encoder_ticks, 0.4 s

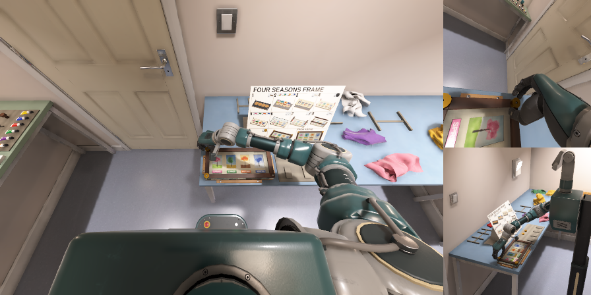R joints 47 29 -81 97 47 -44 6, 459 71 834, 2 1 -100, 45 89 1, 28, tips 15 25 124, 24 68 125, 7 69 125, -10 41 63, -21 38 57. Torso joints 794. Base. Head 0 62. Camera 118 -3 1496, 47 0 -88, 0 -100 0
2580,2380,1126,3151,2580,1543,2115,28,15,25,124,24,68,125,7,69,125,-10,41,63,-21,38,57,794,0,0,2048,2048,2753

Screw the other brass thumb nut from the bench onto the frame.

2588,2379,1118,3135,2618,1557,2074,29,16,24,125,24,69,125,7,69,125,-10,40,66,-21,39,59,794,0,0,2048,2048,2753
